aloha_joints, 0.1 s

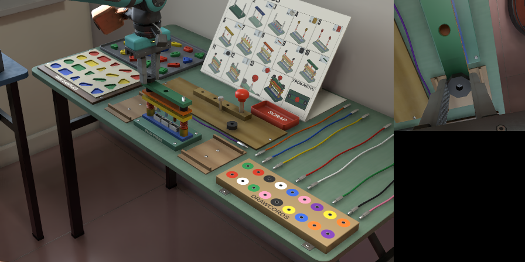R joints -10 4 106 0 70 -81, 673 104 131, 0 0 -100, -100 -2 0, 28. Base. Camera -113 -1031 811, 55 65 -52, 77 -64 1
[-0.168, 0.071, 1.851, 0.004, 1.215, -1.421, 0.25, 0.000, 0.000, 0.000]

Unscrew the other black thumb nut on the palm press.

[-0.172, 0.071, 1.849, -0.009, 1.217, -2.032, 0.13, 0.000, 0.000, 0.000]
